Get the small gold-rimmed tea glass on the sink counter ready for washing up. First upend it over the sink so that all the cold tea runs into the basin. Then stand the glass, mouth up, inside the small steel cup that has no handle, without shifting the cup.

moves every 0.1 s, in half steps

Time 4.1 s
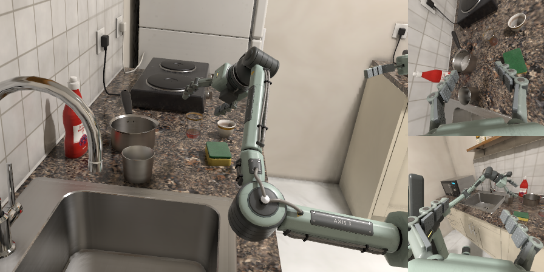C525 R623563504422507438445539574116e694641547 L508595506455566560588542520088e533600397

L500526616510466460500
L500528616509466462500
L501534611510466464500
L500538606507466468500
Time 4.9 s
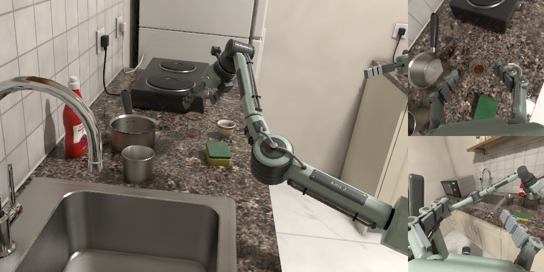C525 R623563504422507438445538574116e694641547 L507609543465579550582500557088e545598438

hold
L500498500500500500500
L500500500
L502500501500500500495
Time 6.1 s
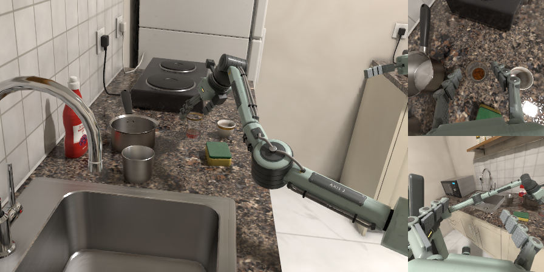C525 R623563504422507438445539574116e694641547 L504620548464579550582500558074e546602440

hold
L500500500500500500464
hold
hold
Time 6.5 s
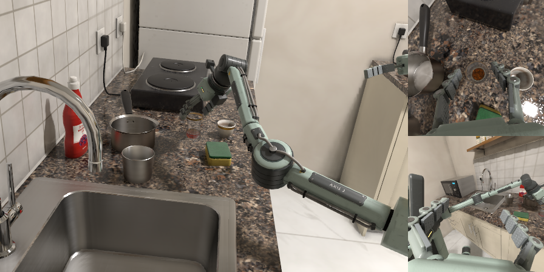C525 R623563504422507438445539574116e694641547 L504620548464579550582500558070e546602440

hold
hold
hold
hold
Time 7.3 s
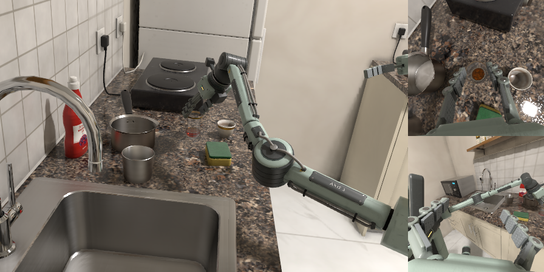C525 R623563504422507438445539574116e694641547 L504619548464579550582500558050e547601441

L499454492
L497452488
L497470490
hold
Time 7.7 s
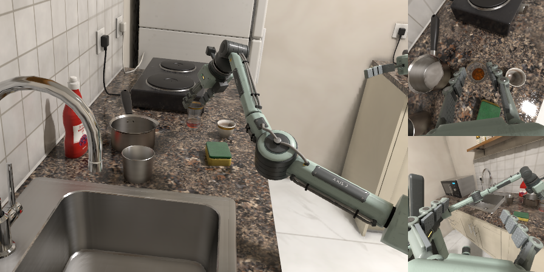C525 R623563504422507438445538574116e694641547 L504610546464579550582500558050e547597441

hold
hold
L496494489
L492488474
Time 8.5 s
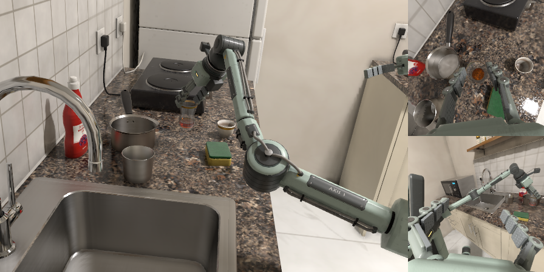C525 R623563504422507438445539574116e694641547 L498603528464578551582501558050e541597428

L467472392
L467482389497502500500
L468482390496502502500
L465476390493502502500
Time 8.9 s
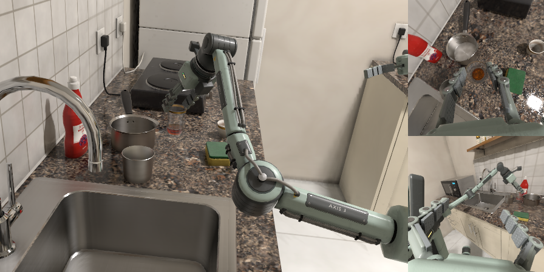C525 R623563504422507438445539574116e694641547 L491598504464579550583503556050e535599409

L467474392492504504500e492492428
L468476390492506504500e495492428
L467484389489506504500e498494430
L467496389488506506500
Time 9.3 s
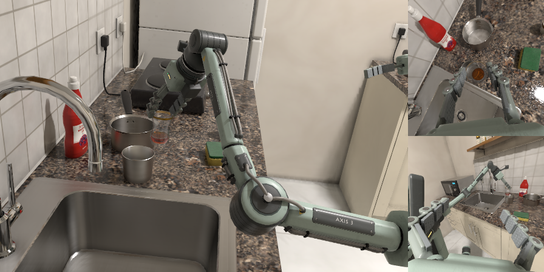C525 R623563504422507438445539574116e694641547 L484594483463580546584508553050e533598393

L467512389486508509500
L467526392481510511500
L468540397477512513500
L471554403475512513500
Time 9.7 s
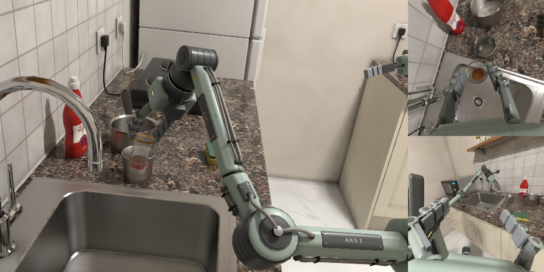C525 R623563504422507438445539574116e694641547 L477599459459582539587523545050e534601377

L473560404469516517500
L473558407463520522500
L478548417455522526500
L482540428448524528500
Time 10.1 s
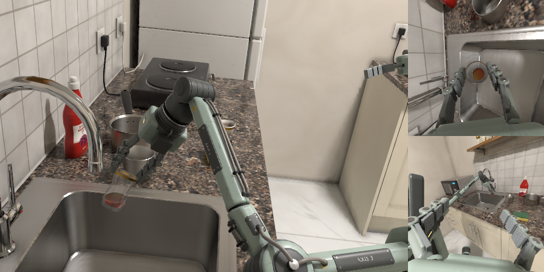C525 R623563504422507438445539574116e694641547 L471613437447583519585550518050e538606363

L487530445447524530500
L491526463451522528500
L495520476455520526500
L497518485458518526500
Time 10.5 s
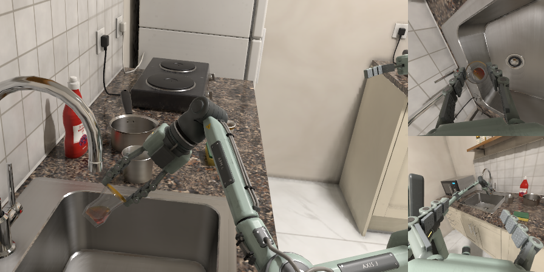C525 R623563504422507438445539574116e694641547 L469618429431573500572568482050e540608357

L499516489459516527500
L501512496461514525500e504500495
L501506498461512525500
L503500500462512526500
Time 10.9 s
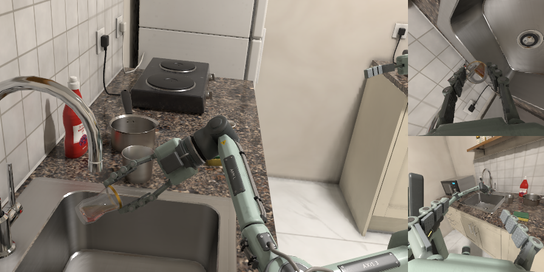C525 R623563504422507438445538574116e694641547 L469620428418555488554571454050e541608356

L502498501462510526500
L500492500461510528500
L502484501460510530500
L501476498461508531500
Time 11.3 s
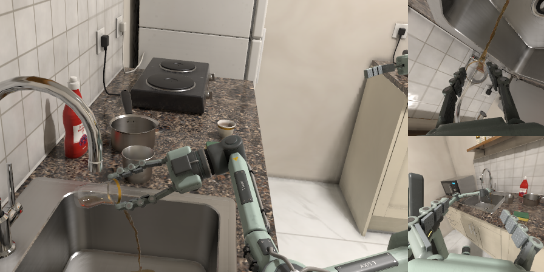C525 R623563504422507438445539574116e694641547 L469618428408534483537564433050e541610356

L501466498459506534500
L498456499455506539500
L498440499455504546500
L498430499455504549500
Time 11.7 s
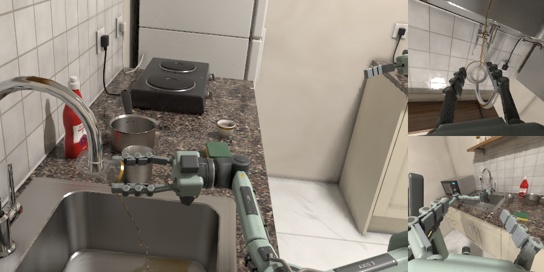C525 R623563504422507438445539574116e694641547 L469607428402494481514544411050e541611356

L497428498457502550500
L497434498461500548500
L498460499472500537500
L500484497485500523500
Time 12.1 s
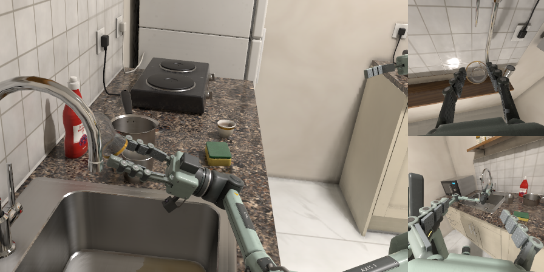C525 R623563504422507438445539574116e694641547 L469596428409460487504522403050e542612353

L498496499493500512500
hold
hold
L500498500500500500500
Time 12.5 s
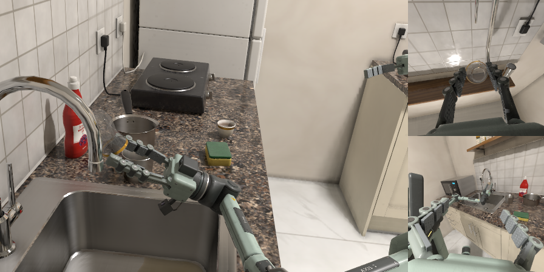C525 R623563504422507438445539574116e694641547 L468595428410457488503521402050e543613353

L500498500501500498500
L502500501507500490500
L503500502516500479500
Re499500502 L502498504528500463500e491482516
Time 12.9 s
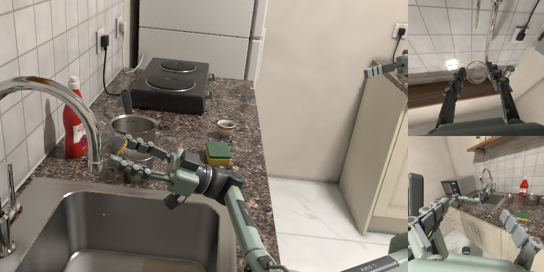C525 R623563504422507438445538574116e694641547 L469596428406469485506529404050e542612353

L503498510542498449500
L503498515552496442500
L503500522558494444500
L502500527561490446500
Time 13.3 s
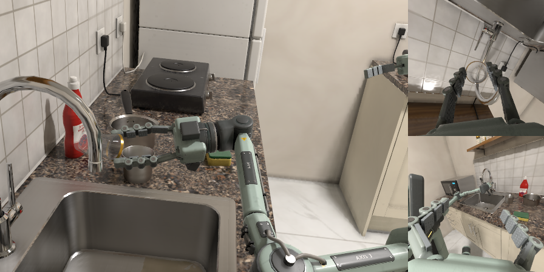C525 R623563504422507438445539574116e694641547 L469595432404519479528558423050e539607362

L503500530563488450500
L501500531564484453500e486476552
L499500534567482455500
L500500540567478458500
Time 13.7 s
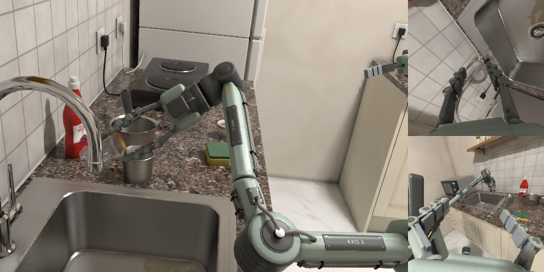C525 R623563504422507438445539574116e694641547 L469595438419556486556571457050e535602374

L500500543568476461500
L499500547565472464500
L498502552567470465500
L498504559566468467500
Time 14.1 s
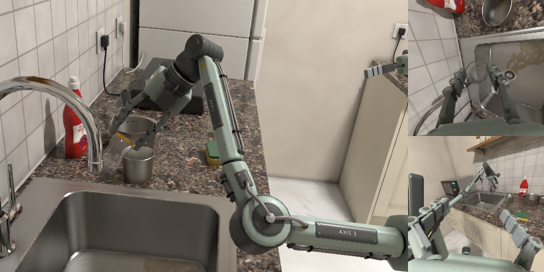C525 R623563504422507438445539574116e694641547 L469595450443582511582556513050e533601385

L497502566566466467500e497500533
L500498578564464469500
L500494588561464469500
L500500598553468473500
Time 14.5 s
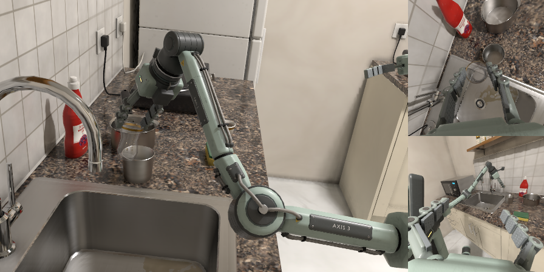C525 R623563504422507438445539574116e694641547 L469595468458583537583517554050e533602394

L502506600544472478500
L503510578527482488500
L502506550512492497500
L500502523506496499500
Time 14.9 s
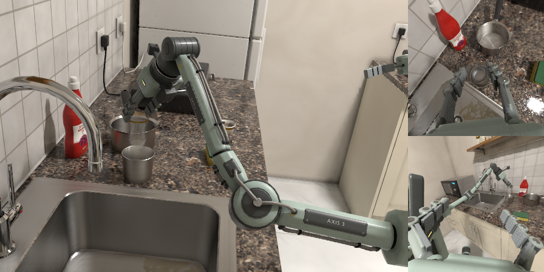C525 R623563504422507438445539574116e694641547 L469597483460579547577500564050e533604403

hold
hold
hold
L500500500
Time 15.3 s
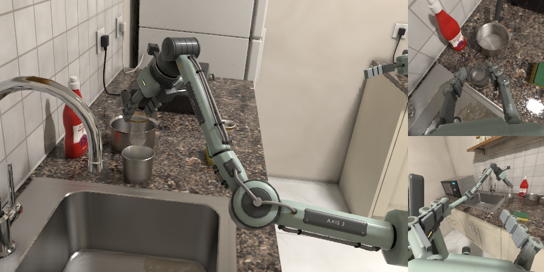C525 R623563504422507438445539574116e694641547 L469597483460579547576500565050e533604403

L500502500
L503514500
L504528498
L504544495
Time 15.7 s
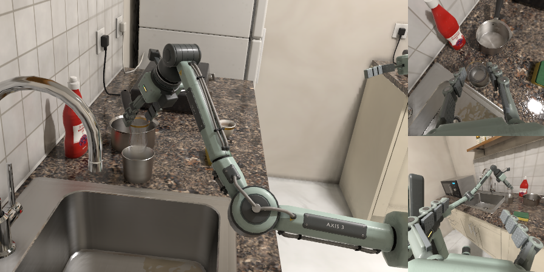C525 R623563504422507438445539574116e694641547 L470601483460579547576500565050e533607402

L502556497
L503562500
L503560500
L501550498
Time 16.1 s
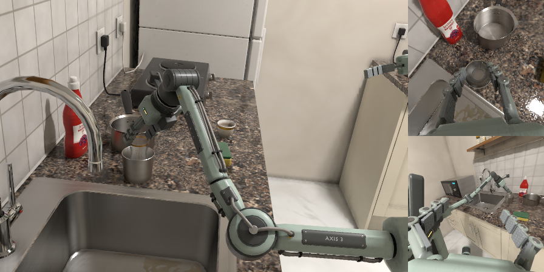C525 R623563504422507438445539574116e694641547 L470615483460579547576500565050e533615397

L500538500
L500524500e501510488
L500514500e501504488
hold
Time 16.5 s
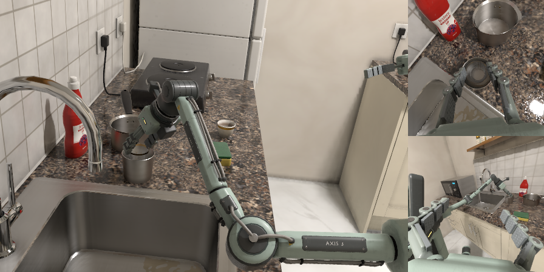C525 R623563504422507438445539574116e694641547 L470619483460578547576500565050e533618394

hold
hold
L500502500500500500522
hold
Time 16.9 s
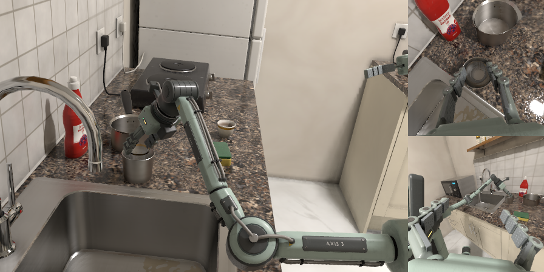C525 R623563504422507438445538574116e694641547 L470619483460578547576500565050e533618394

hold
hold
L500500500
hold
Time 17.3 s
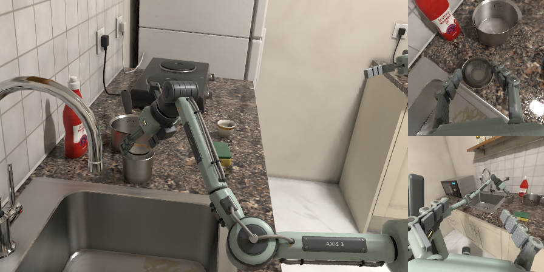C525 R623563504422507438445539574116e694641547 L470619483460578547576500565072e533618394

L502492497500500500516
L507478490
L520458477
L534436463
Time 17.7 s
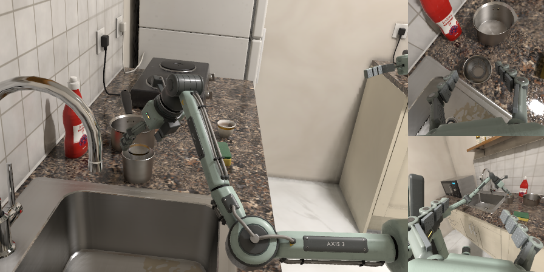C525 R623563504422507438445539574116e694641547 L472615480460578547576500565088e533617392

L543426450
L548426444
L544442448
L531460463
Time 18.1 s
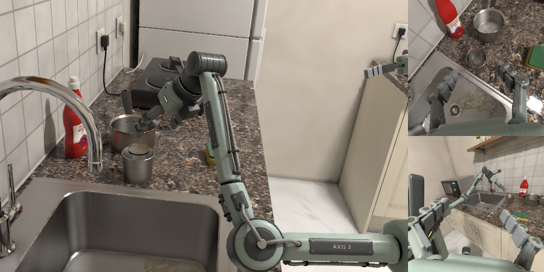C525 R623563504422507438445538574116e694641547 L483599468459578547576500565088e533612386

L517480478
L506494492
hold
hold
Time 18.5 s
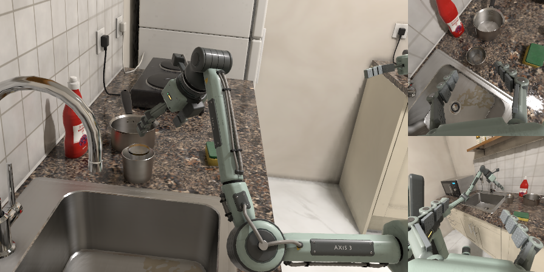C525 R623563504422507438445539574116e694641547 L484597466460578547576500565088e533611384

hold
hold
hold
hold
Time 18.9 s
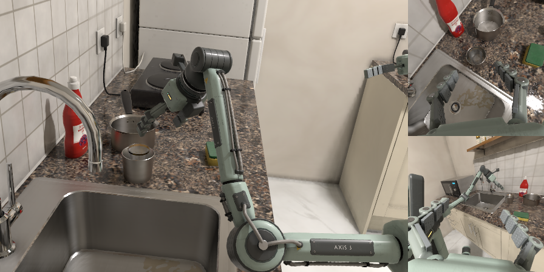C525 R623563504422507438445539574116e694641547 L484597466460578547576500565088e533611384

hold
hold
hold
hold
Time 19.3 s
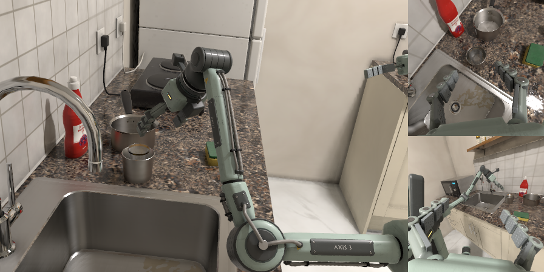C525 R623563504422507438445539574116e694641547 L484597466460578547576500565088e533611384

hold
hold
hold
hold
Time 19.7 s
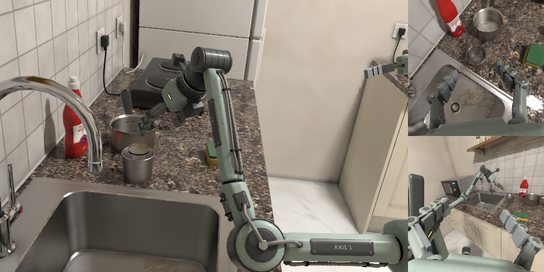C525 R623563504422507438445539574116e694641547 L484597466460578547576500565088e533611384

done
